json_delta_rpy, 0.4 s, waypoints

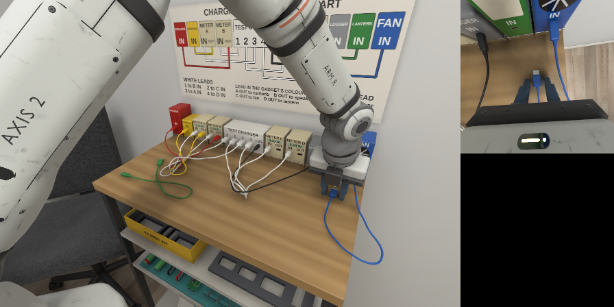R 289 -585 14, 18 -19 -97, -72 -70 0, 30. Base. Camera -108 -260 398, 85 -16 -50, -21 -98 -5

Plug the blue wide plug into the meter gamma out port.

{"arm": {"position": {"x": 0.0, "y": 0.0, "z": -2.2}, "rotation": {"roll": 0.1, "pitch": -0.1, "yaw": 0.1}, "grip": 0.00}, "base": {"forward": 0.0, "left": -0.1, "turn_left": 0.0}}
